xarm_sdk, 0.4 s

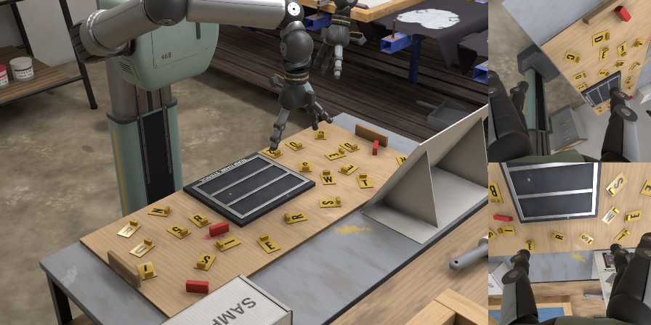R 574 16 220, 0 0 -100, 0 100 0, 126, tips 0 -76 145, 23 103 129, 0 74 147, -23 103 129. L 335 420 195, 11 -40 -91, 81 -49 32, 126, tips 0 76 145, 23 -103 129, 0 -74 147, -23 -103 129. Base. Camera 1558 -1018 987, -65 57 -51, 67 74 -3
right.set_servo_cartesian([573.9, 16.2, 220.2, -179.9, -0.1, 180.0])
right.set_gripper_position(850)
right.move_thumb(0.0, -75.5, 145.0)
right.move_index(23.0, 102.8, 129.0)
right.move_middle(0.0, 73.7, 146.7)
right.move_ring(-23.0, 102.8, 129.0)
left.set_servo_cartesian([335.1, 419.9, 195.2, 160.8, 15.3, 53.3])
left.set_gripper_position(850)
left.move_thumb(0.0, 75.5, 145.0)
left.move_index(23.0, -103.0, 128.9)
left.move_middle(0.0, -74.1, 146.5)
left.move_ring(-23.0, -103.0, 128.9)
base.move(0.0, 0.0, 0.0)

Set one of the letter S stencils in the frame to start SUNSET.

right.set_servo_cartesian([573.8, 15.9, 220.3, -179.9, -0.1, 180.0])
right.move_thumb(0.0, -75.3, 145.1)
right.move_index(23.0, 102.5, 129.3)
right.move_middle(0.0, 73.6, 146.8)
right.move_ring(-23.0, 102.5, 129.3)
left.set_servo_cartesian([367.7, 349.3, 156.7, 168.2, 28.4, 73.8])
left.move_thumb(0.0, 75.7, 144.9)
left.move_index(23.0, -103.0, 129.1)
left.move_ring(-23.0, -103.0, 129.1)
base.move(-0.1, -0.1, 0.0)
